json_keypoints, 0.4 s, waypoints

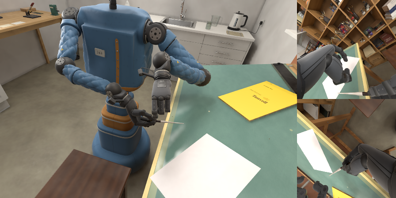R 416 354 968, 3 99 12, 17 11 -98, 0, tips 17 41 122, 24 51 123, 6 55 125, -13 48 121. L 469 383 1053, 32 23 -92, -92 -17 -36, 12, tips 17 -27 107, 26 -66 109, 6 -44 75, -13 -40 66. Camera 903 440 1464, -77 -18 -61, -29 95 8
{"right": {"points": [411.8, 235.4, 953.0, 414.2, 353.3, 977.4, 417.6, 355.6, 957.9], "thumb": [16.7, 41.0, 122.3], "index": [23.9, 51.0, 123.3], "middle": [5.6, 55.0, 124.8], "ring": [-12.7, 48.4, 121.4]}, "left": {"points": [431.4, 355.5, 1163.2, 454.6, 380.1, 1047.0, 483.9, 385.6, 1058.4], "thumb": [17.1, -26.6, 107.2], "index": [25.7, -66.3, 108.7], "middle": [5.6, -43.7, 74.7], "ring": [-13.1, -40.2, 66.4]}}

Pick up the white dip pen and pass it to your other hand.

{"right": {"points": [467.3, 218.8, 998.2, 471.3, 337.3, 1019.7, 474.7, 339.1, 999.5], "thumb": [18.7, 53.0, 118.3], "index": [23.0, 46.1, 121.2], "middle": [5.6, 50.5, 122.4], "ring": [-12.7, 47.9, 121.4]}, "left": {"points": [430.5, 355.5, 1163.4, 453.6, 380.1, 1047.1, 483.1, 385.6, 1058.6], "thumb": [17.7, -26.3, 106.9], "middle": [5.6, -44.1, 74.1], "ring": [-13.3, -39.9, 66.1]}}
